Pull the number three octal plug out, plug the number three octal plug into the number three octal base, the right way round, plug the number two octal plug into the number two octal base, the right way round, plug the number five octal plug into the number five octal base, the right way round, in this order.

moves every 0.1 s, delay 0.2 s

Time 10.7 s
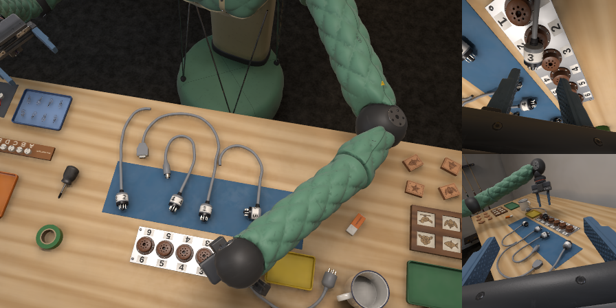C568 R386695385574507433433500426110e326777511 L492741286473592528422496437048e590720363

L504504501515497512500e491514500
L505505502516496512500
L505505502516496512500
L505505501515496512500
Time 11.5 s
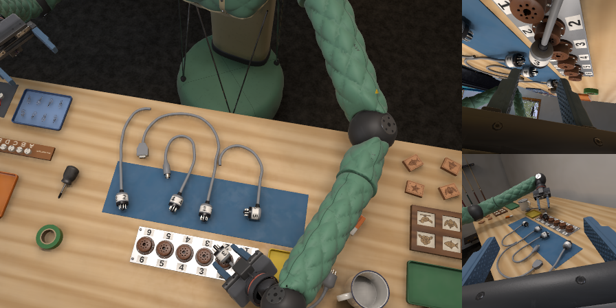C568 R386695385574507433433500426110e326777511 L496746286444562555429499429048e588733365

L496518506
L496516505
L498509503
L499503502
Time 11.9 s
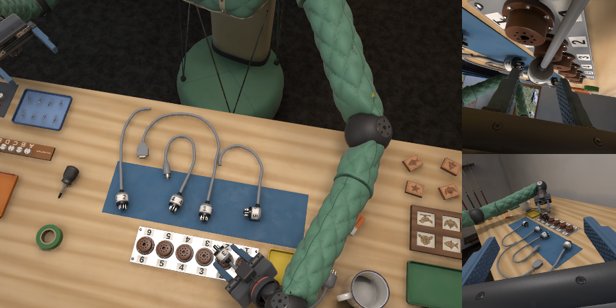C568 R386695385574507433433500426110e326777511 L494755288441556558430500428048e588738367

hold
hold
hold
L499499502
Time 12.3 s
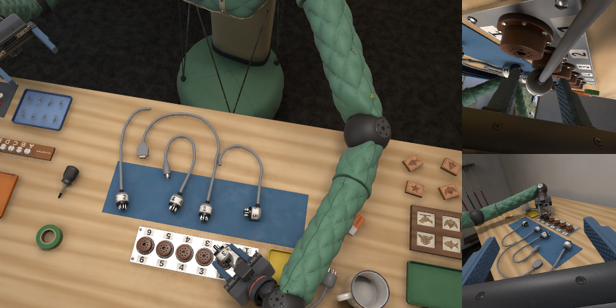C568 R386695385574507433433500426110e326777511 L494756288441556558430500428048e588739367

L498499504500500500460
L498499504500500500460
L499499502500500500460
L500499501500500500468
L500498501
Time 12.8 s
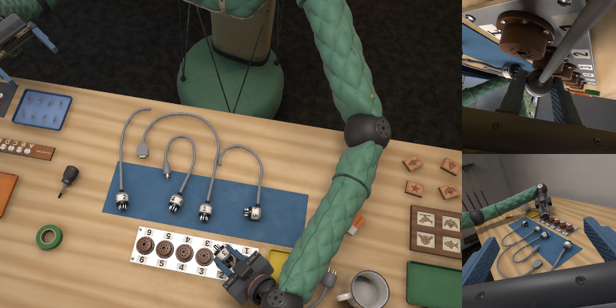C568 R386695385574507433433500426110e326777511 L493756289441556558430500428030e588739367

L500494501
L501489501
L503479500
L506472498e495485494
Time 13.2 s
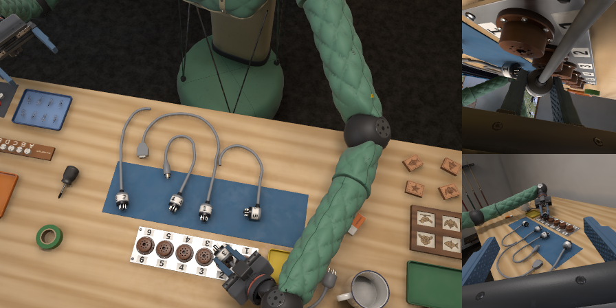C568 R386695384574507433433500426110e326777511 L493755289441556558430500428030e588739367

L508465496
L510462496
L511461496
L511462495
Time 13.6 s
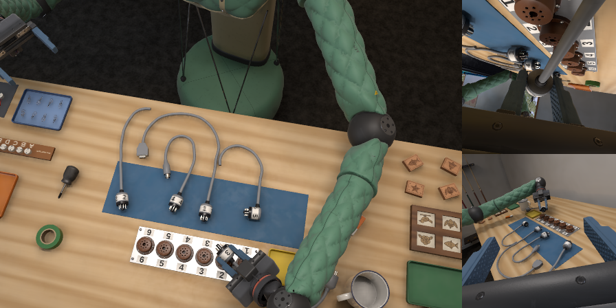C568 R386695385574507433433500426110e326777511 L497740287441556558430500428030e590732365

L510464495
L509466496
L507474498
L505483499
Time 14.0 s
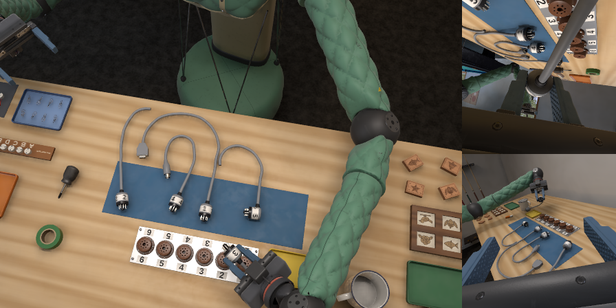C568 R386695384574507433433500426110e326777511 L501726285441556558430500428030e589726364

L502491500
hold
hold
hold
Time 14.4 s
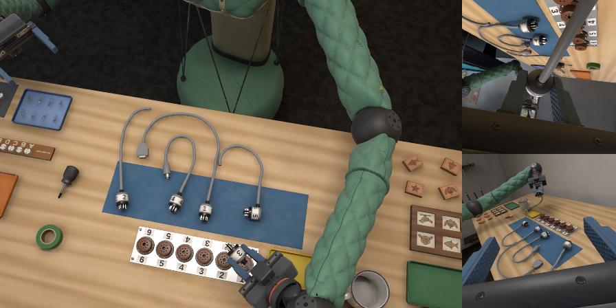C568 R386695384574507433433500426110e326777511 L502724284441556558430500428030e589724363

hold
hold
hold
hold
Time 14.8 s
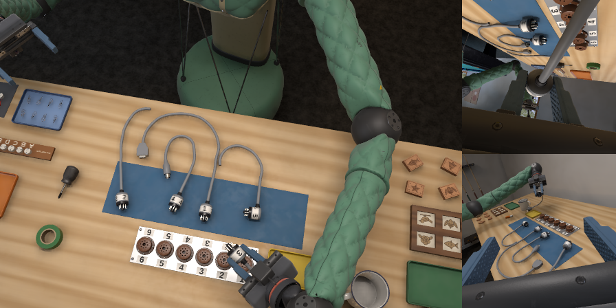C568 R386695385574507433433500426110e326777511 L502724284441556558430500428030e589724363

L495500503499498497500
L489501505498496493500
L482502507498494488500
L477503508498492485500
L473505508497491483500e488489494
L472505508497490482500
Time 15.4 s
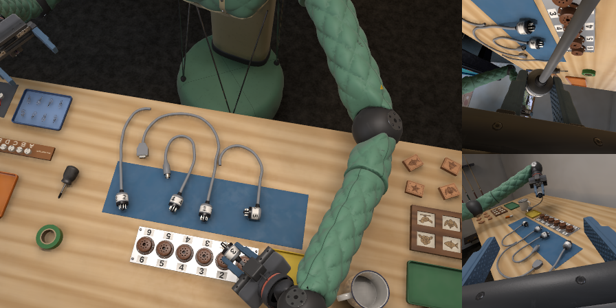C568 R386695385574507433433500426110e326777511 L496725286445566552437508423030e589722363

L475504508497490483500
L478505508497490483500
L483504505497491482500
L486505504497491482500
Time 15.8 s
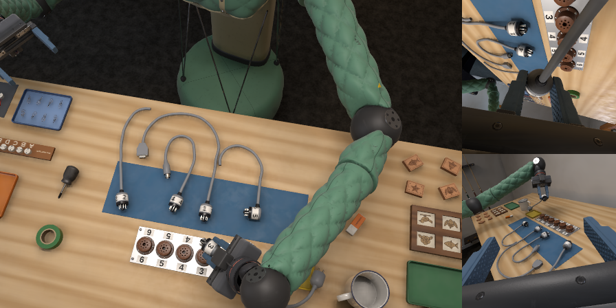C568 R386695385574507433433500426110e326777511 L485728289457580542452519415030e586718361

L491505502497491482500
L497506500497491482500e483485494
L501505499496491481500e486476494
L504506498496492481500e486472494
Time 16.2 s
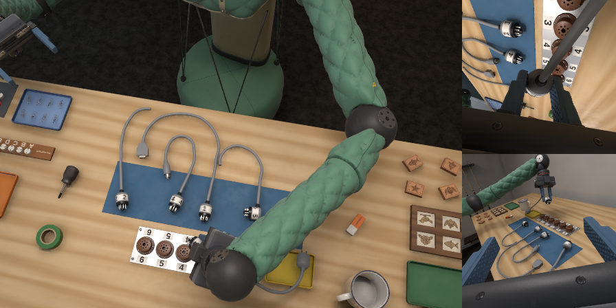C568 R386695385574507433433500426110e326777511 L481731289474590535469526409030e581712359

L505505497496492482500e483471493
Re502501496 L504505497497492482500e483469495
Re502502496 L504505498496491482500e480465495
L504505498496492482500e478465496
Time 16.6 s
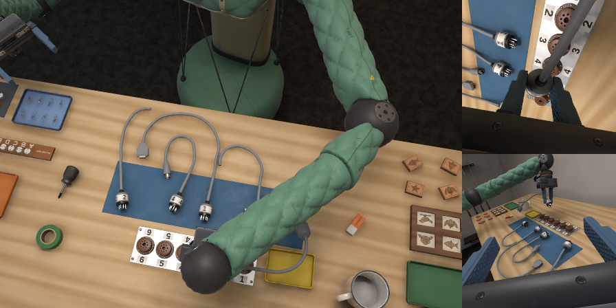C568 R386695385574507433433500426110e326776511 L482735288495596528487528405030e578700357

L504504498496492482500e475464497
L504504499497491482500e469467496
L503505500497491482500e466469497
L502505501496491481500e462470498
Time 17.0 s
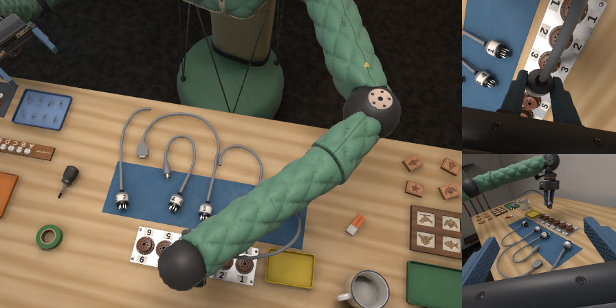C568 R386695385574507433433500426110e326777511 L483737287516596525506524403030e572684356

L501506502496492481500e458472499
L500505503496492482500e458479499
L500505503496491482500e455484499
L500505503496491482500e454491499
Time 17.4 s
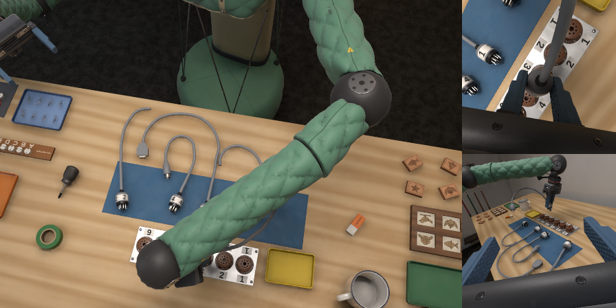C568 R386695385574507433433500426110e326777511 L484740287535591523521516404030e559671356

L499506503496492482500e456500499
L499507503497493484500e462509499
L500511504498495488500e468515497
L501513502499496493500e474516497
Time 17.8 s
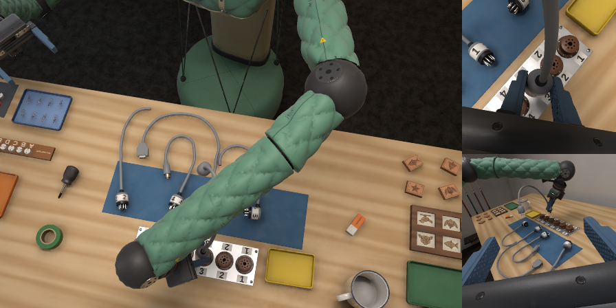C568 R385695385574507433433500426110e326777511 L483744288556579524537502407030e546668356

L502511502499498497500e483515497
R502498501 L501508501
hold
hold
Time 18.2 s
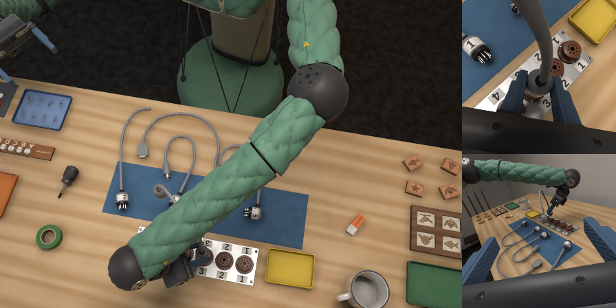C568 R385695385574507433433500426110e326777511 L483748289560576525540498408030e542670356

hold
L501499501501500500500
hold
hold
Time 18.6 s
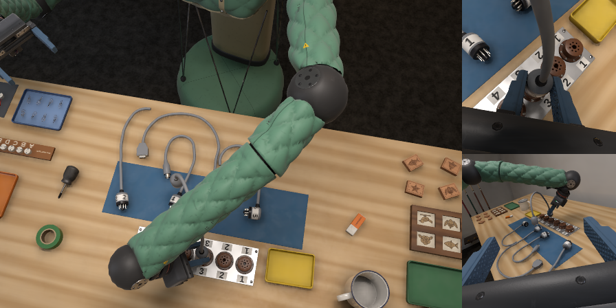C568 R385695385574507433433500426110e326777511 L483749289560576525540498408030e542671356

hold
hold
hold
hold
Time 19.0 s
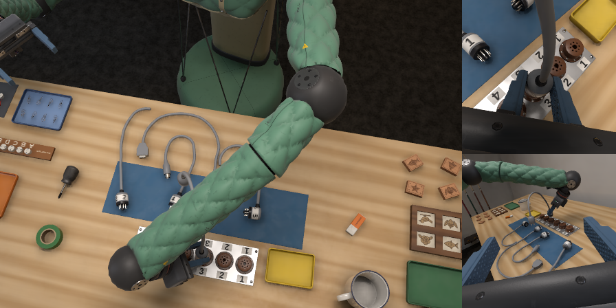C568 R385695385574507433433500426110e326777511 L483749289560576525540499408030e542671356

hold
hold
hold
hold
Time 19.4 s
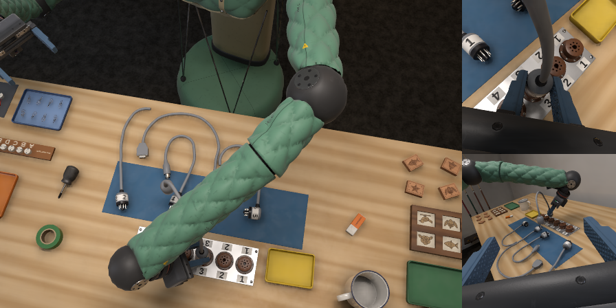C568 R385695385574507433433500426110e326777511 L483749289560575525540499408030e542671356

hold
hold
hold
hold
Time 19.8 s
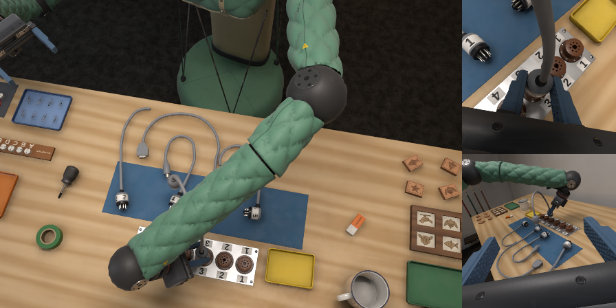C568 R385695385574507433433500426110e326777511 L483749289560575525540499408030e542671356

hold
hold
hold
hold
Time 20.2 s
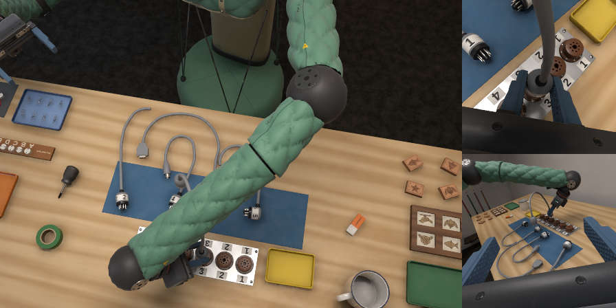C568 R385695385574507433433500426110e326777511 L483749289560576525540499408030e542671356

hold
hold
hold
hold
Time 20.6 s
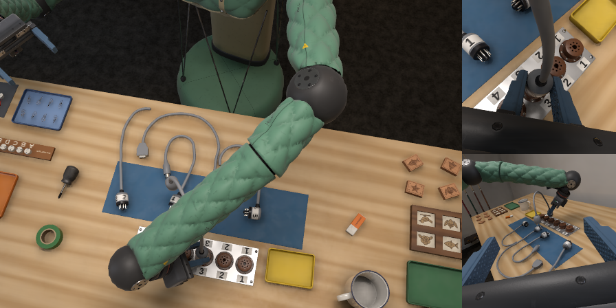C568 R385695385574507433433500426110e326777511 L483749289560576525540499408030e542671356

hold
hold
hold
hold
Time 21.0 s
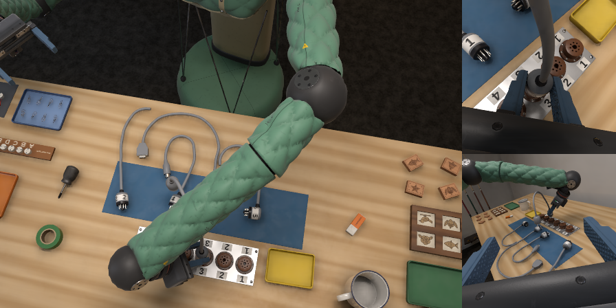C568 R385695385574507433433500426110e326777511 L483749289560575525540499408030e542671356

hold
hold
hold
L502500501
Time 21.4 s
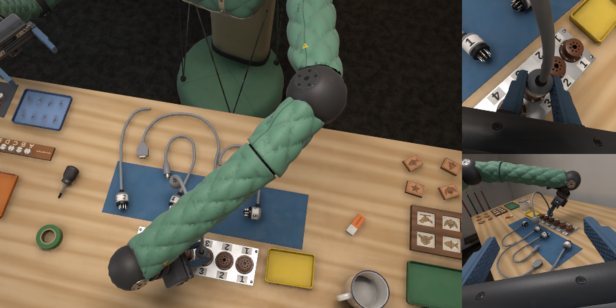C568 R385695385574507433433500426110e326777511 L483749289560576525540499408030e542671356

L503502500
L503502500
L502502500
L501502501
L501502501
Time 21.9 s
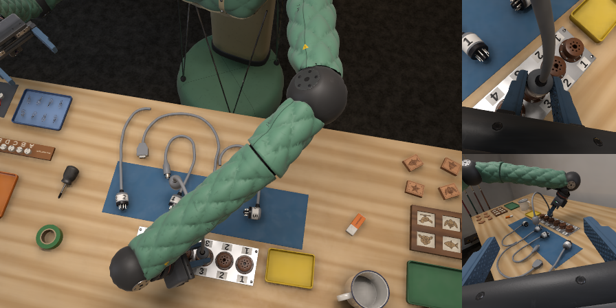C568 R385695385574507433433500426110e326777511 L483750288560576525540499408030e542672356

L501502501
L502502501
L502502501
L501502501
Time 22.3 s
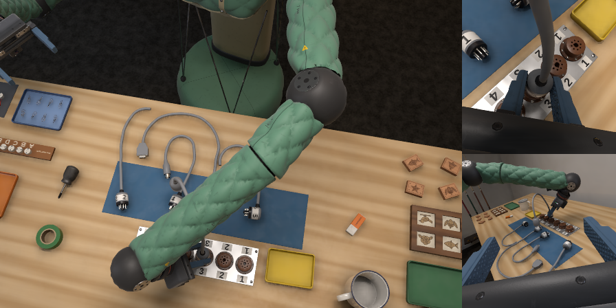C568 R385695385574507433433500426110e326777511 L483752289560576525540499408030e542673356

L501502501
L501502501
L501501501
hold
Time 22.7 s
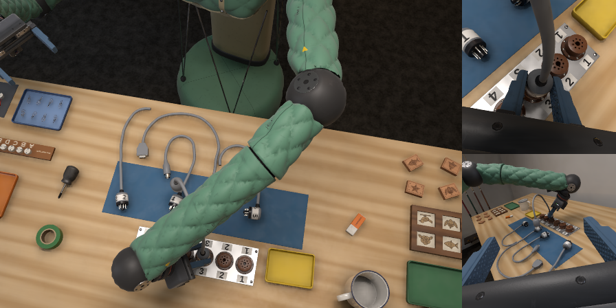C568 R385695385574507433433500426110e326777511 L483753289560576525540499408030e542673355

hold
hold
L502504501
L502508501500500501500
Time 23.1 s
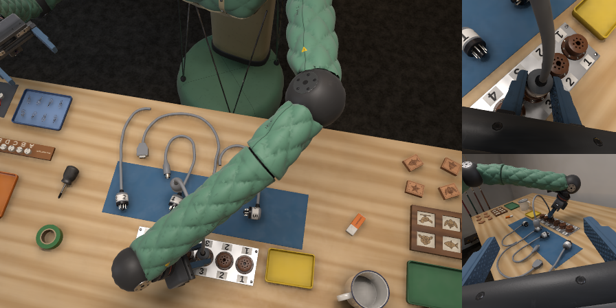C568 R385695385574507433433500426110e326777511 L483753289561575525540499408030e542674355

L502511501
L502512501500500502500
L502513501
L502514501
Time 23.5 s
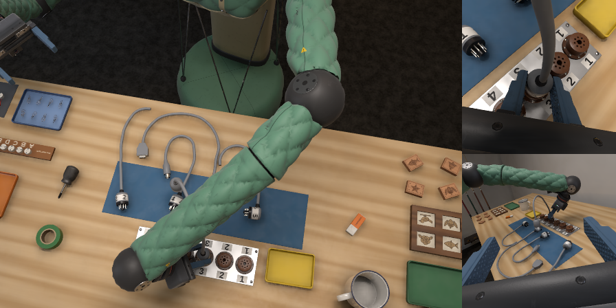C568 R385695385574507433433500426110e326777511 L483755289561575525540498408030e541675355

hold
hold
L502508501
L502505501499500501500
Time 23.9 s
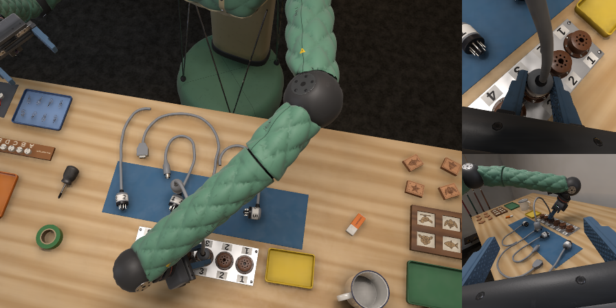C568 R385695385574507433433500426110e326777511 L483756289560575526540499408030e541676355

L502501501
L502497501499500500500e493501500
L502496501e492501500
L501496501e490502500
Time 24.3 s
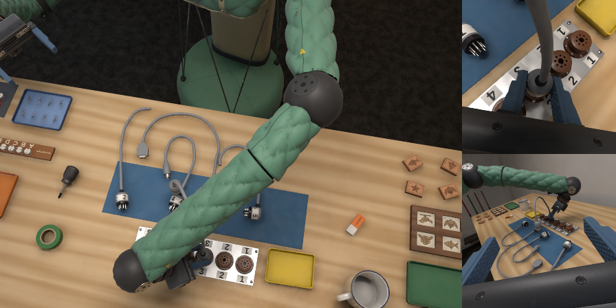C568 R385695384574507433433500426110e326777511 L483756289560575526540499408030e541675355

Le491505500
hold
hold
L501496501500500500516
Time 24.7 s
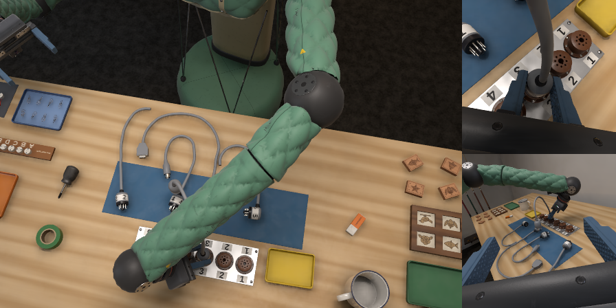C568 R385695385574507433433500426110e326777511 L483756289560576526540499408030e542674355

hold
hold
hold
L502501500
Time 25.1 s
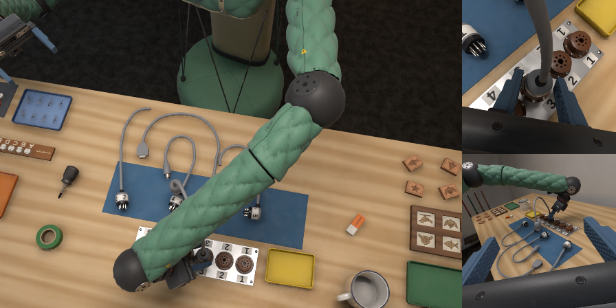C568 R385695385574507433433500426110e326776511 L483755289560576526540499408046e542674355

hold
hold
hold
hold
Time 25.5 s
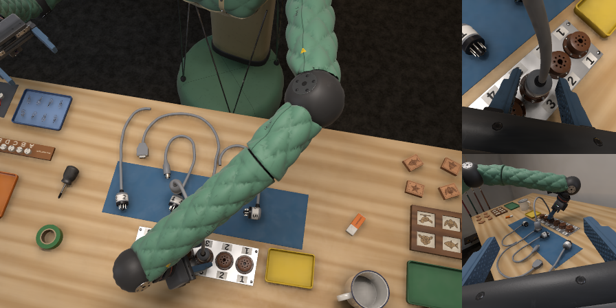C568 R385695385574507433433500426110e326777511 L483755289560575526540499408046e542674355

hold
hold
L502500500
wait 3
L497497499
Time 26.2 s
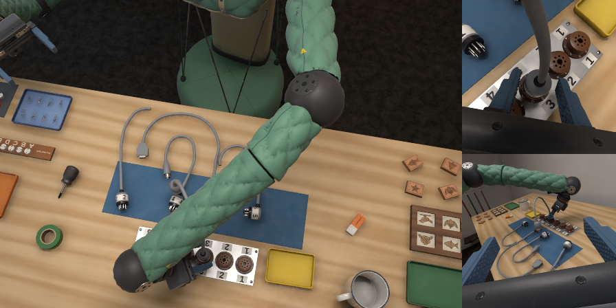C568 R385695385574507433433500426110e326777511 L484755288560575526540499408046e542674355

L491496497
L484495494
L480494493500501500519
L477493498501502502500
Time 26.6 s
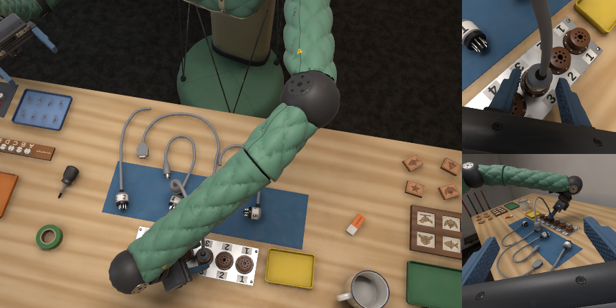C568 R385695385574507433433500426110e326777511 L479754286560575526540499408046e537675355

L477493505502504506500
L474492514503506510500e488502501
L470491520504508513500e491500500
L463490525506510514500e492501502
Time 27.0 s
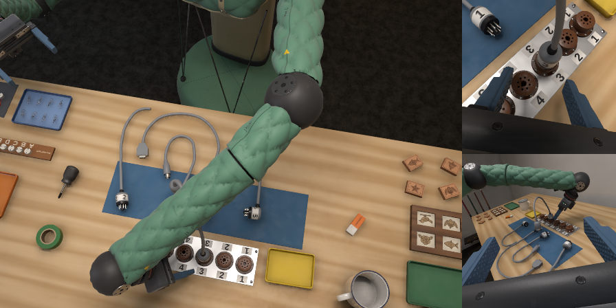C568 R385695385574507433433500426110e326776511 L470752288556579525535504407065e532675356

L461492526506510515500e490505500
L460495526506510515500e489507500
L460496526506510515500e488508500
L459498526506511515500
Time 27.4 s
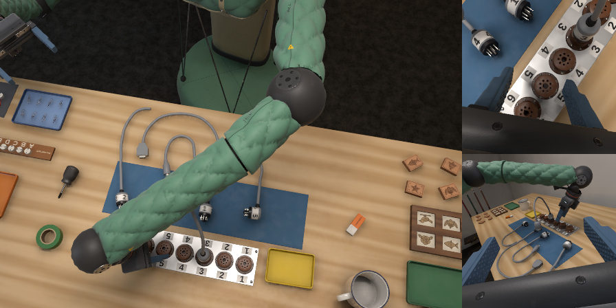C568 R385695385574507433433500426110e326777511 L451749299541588524517519403065e532673356

L461499525506511515500
L464501524506510516500
L468503521505509515500
L473507518504508513500e490517499
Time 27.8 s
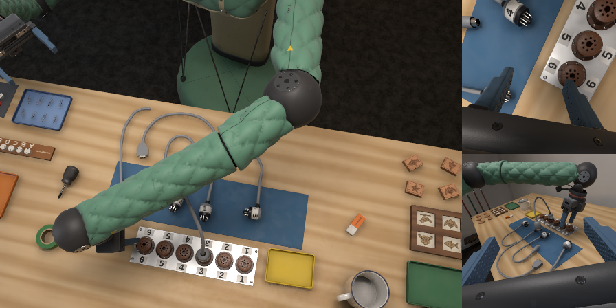C568 R385695385574507433433500426110e326776511 L437749308528592526500527404065e531676356

L479510514504507511500e489517499
L487510509503504507500e490515500
L495508504
L500503502500500501500
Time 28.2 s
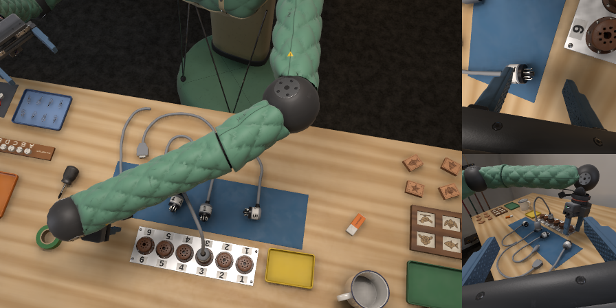C568 R385695385574507433433500426110e326777511 L427754314516594529486531406065e530680355

L501500501
hold
hold
L502497502499504500483
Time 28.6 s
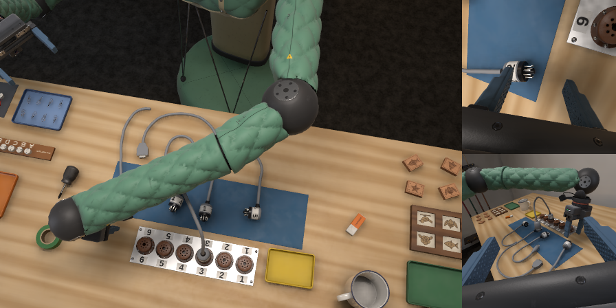C568 R385695385574507433433500426110e326777511 L427755314516594529485531406065e530681355

L503495504497508500500
L504491506495512501500
L504488507494515501500
L504488508494518500500
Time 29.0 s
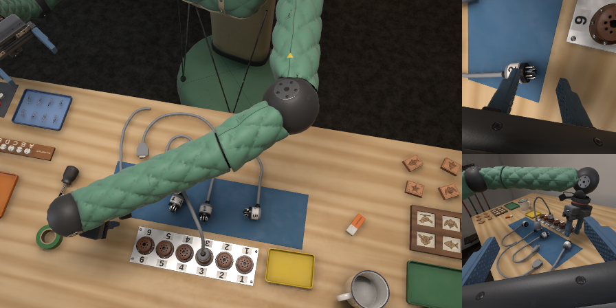C568 R385695385574507433433500426110e326777511 L427753315518595524476528407048e531679355

L503490508494519500500
L503491507493519500500e498490502
L502493507493519501500e499489502
L501495506493518501500e498494501
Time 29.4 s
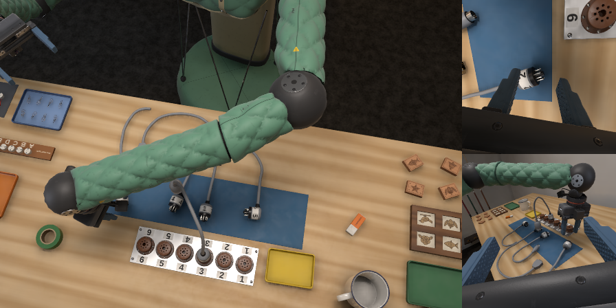C568 R385695385574507433433500426110e326777511 L428749318522597510452519414048e534674356

L501498505493518500500
L500500505493519500500
L499500505493519500500
L499500505493519501500
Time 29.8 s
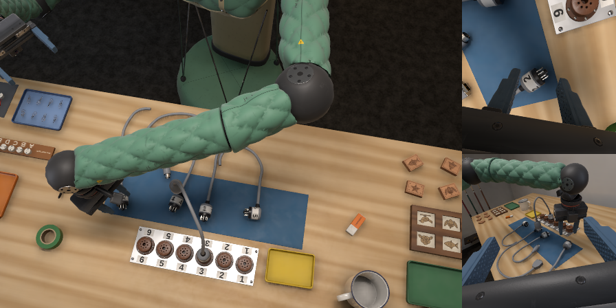C568 R385695385574507433433500426110e326777511 L428749320522597492428510431048e536670356

L499500506492518500500e499497501
L499501507492519500500e499496501
L498501508492519500500e500496501
L499501509492518500500
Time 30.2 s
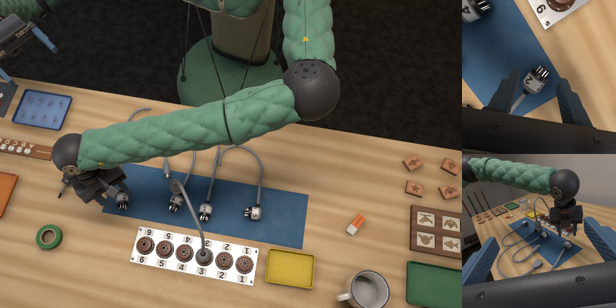C568 R385695385574507433433500426110e326777511 L427750322518595476413504452048e538667357

L499501509491518500500
L500503509491517499500
L500506509492515499500
L500511506495511500500
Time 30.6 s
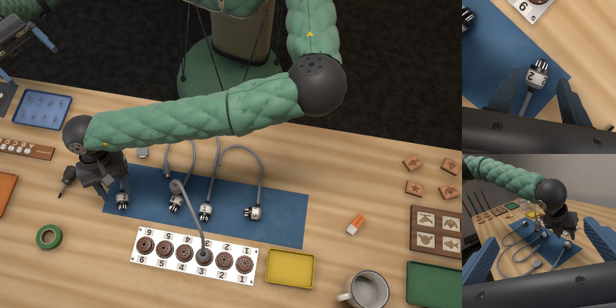C568 R385695385574507433433500426110e326777511 L426751326511591461403501475048e541664357

L501516502497506500500e496509498
L502521499499503500500
L501521498
L501516498
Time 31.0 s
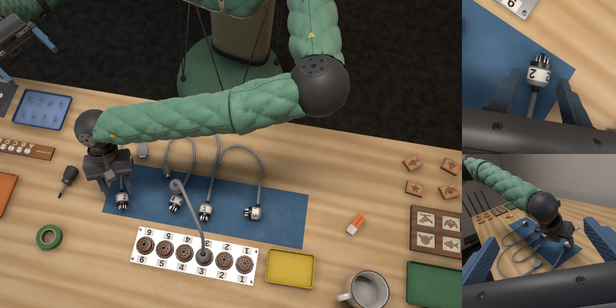C568 R385695385574507433433500426110e326777511 L426757326508590456401500483048e542666357

L501509499
L502503500
hold
hold
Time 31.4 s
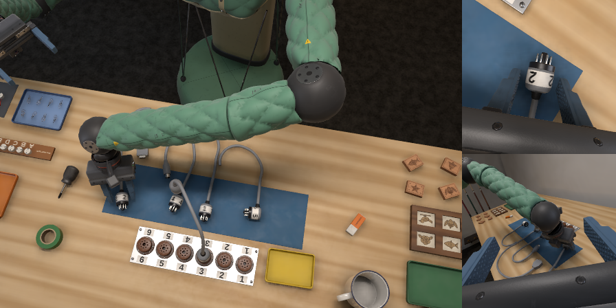C568 R385695385574507433433500426110e326777511 L426763326507590457401500483048e541669356

hold
L501499501500500500460
L501499501500500500460
L501499501500500500460
L501498500500500500467
